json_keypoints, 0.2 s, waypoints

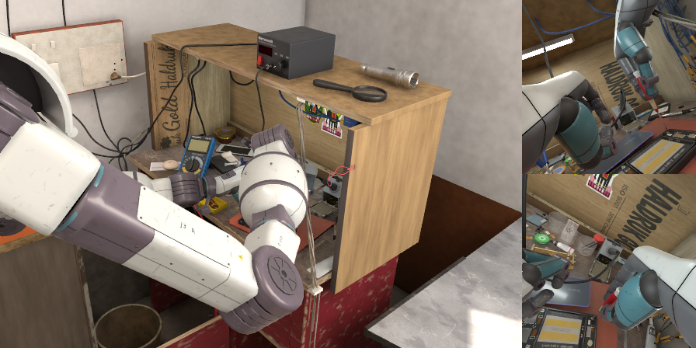R 796 -4 860, 3 7 -100, 100 -2 3, 0, tips 21 44 153, 24 70 155, 9 56 79. L 791 97 828, 69 -31 -65, -65 11 -75, 0, tips 24 -45 133, 27 -72 136, 9 -54 92. Base. Camera -74 -853 1592, 58 66 -47, 76 -65 3
{"right": {"points": [791.8, -12.4, 979.6, 785.6, -4.0, 859.6, 805.5, -4.4, 860.2], "thumb": [20.9, 43.8, 152.6], "index": [24.4, 70.0, 154.7], "middle": [8.8, 55.7, 78.7]}, "left": {"points": [707.6, 134.3, 906.3, 784.1, 98.0, 820.8, 797.2, 95.8, 835.8], "thumb": [23.9, -45.1, 132.9], "index": [26.9, -71.8, 135.7], "middle": [8.7, -54.1, 92.5]}, "base": [0.0, 0.0, 0.000]}

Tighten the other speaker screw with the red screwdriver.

{"right": {"points": [798.6, -14.9, 980.2, 788.4, -7.0, 860.4, 806.8, 0.7, 861.0], "thumb": [22.8, 56.8, 148.6], "index": [26.4, 56.2, 149.8]}, "left": {"points": [707.5, 134.4, 905.2, 784.0, 98.2, 819.6, 797.1, 95.9, 834.6], "thumb": [23.6, -44.7, 133.1], "index": [26.7, -72.1, 135.6], "middle": [8.7, -54.1, 92.6]}}
